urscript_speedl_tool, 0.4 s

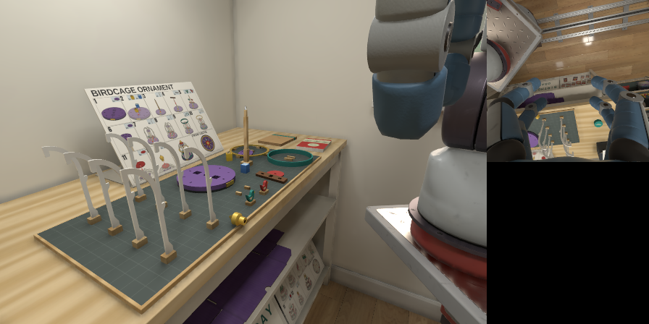R 94 7 106, 1 100 0, -66 0 -75, 78, tips 18 -50 147, 18 44 147, -18 44 147, -18 -44 147. Base. Camera 1105, -1 33 95, 100 2 0

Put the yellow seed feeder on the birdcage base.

speedl(in_tool([-0.223, -0.064, 0.040, -0.01, 0.00, 0.72]), a=5)
rq_move(142)
set_thumb([0.000, 0.024, 0.000])
set_index([0.000, -0.017, 0.000])
set_middle([0.000, -0.017, 0.000])
set_ring([0.000, 0.018, 0.000])
set_base([0.000, 0.000, 0.000])
